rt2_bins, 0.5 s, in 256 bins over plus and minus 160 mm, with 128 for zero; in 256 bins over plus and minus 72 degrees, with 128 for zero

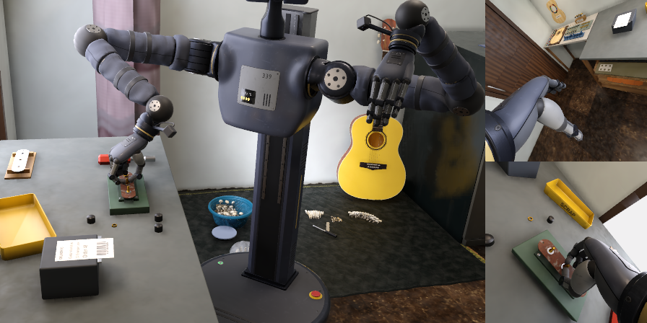R 469 -209 37, 0 0 -100, 86 -51 0, 1, tips 17 34 106, 19 57 107, 7 44 69, -10 40 61, -21 39 55. L 374 410 346, 0 0 -100, -100 0 0, 96, tips 15 12 123, 21 -106 124, 4 -106 125, -13 -107 122, -28 -104 102. Camera 1606 670 740, -83 -39 -40, -45 89 6

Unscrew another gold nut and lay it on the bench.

0 129 130 128 129 128 222 255 128 128 128 128 128 128 128 128 124 128 129 126 127 129 125 128 128 128 128 128 128 0 128 128 128 128 128 128 128 128 128 128 128 128 128 128 128
